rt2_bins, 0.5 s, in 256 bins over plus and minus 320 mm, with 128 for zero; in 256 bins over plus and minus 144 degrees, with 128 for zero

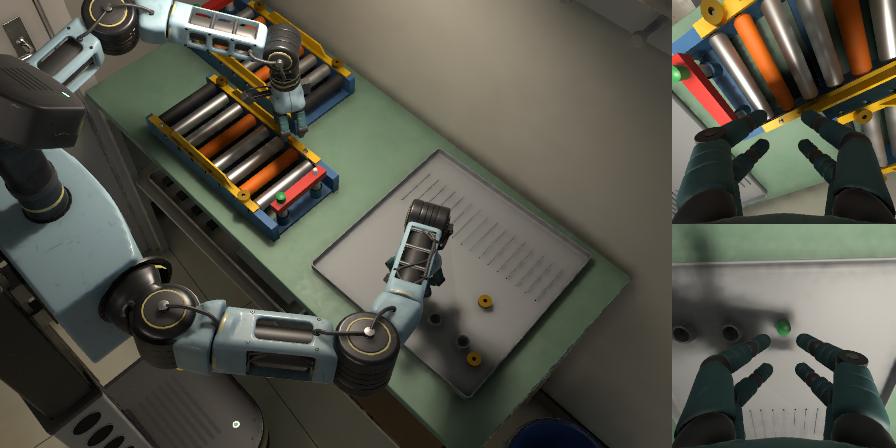R 519 -332 65, -1 1 -100, -3 100 1, 26, tips 19 -21 131, 19 21 131, -19 21 131, -19 -21 131. L 559 75 155, 0 0 -100, 45 89 0, 34, tips 19 25 131, 19 -25 131, -19 -24 131, -19 25 131. Base. Camera -17 -666 1264, 37 38 -85, 72 -69 0

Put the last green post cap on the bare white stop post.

0 128 129 127 128 128 128 196 128 128 128 128 128 128 128 128 128 128 128 128 128 128 128 128 128 128 178 128 128 128 128 128 128 128 128 128 128 128 128 128 128 128
